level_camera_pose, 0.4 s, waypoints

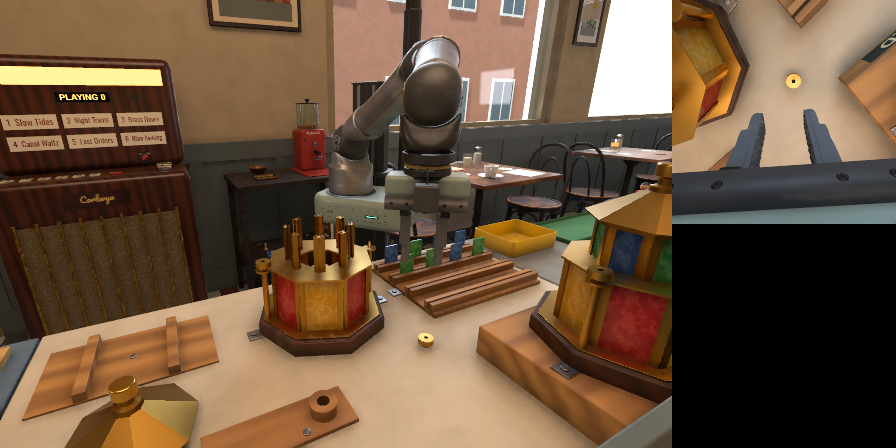R 124 211 482, 0 100 0, 97 0 -23, 36. Base. Camera 362, -1 32 95, 100 2 0
R531553370500600500597500477036 B500500500

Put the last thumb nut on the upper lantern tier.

R535580370500600500599500485036
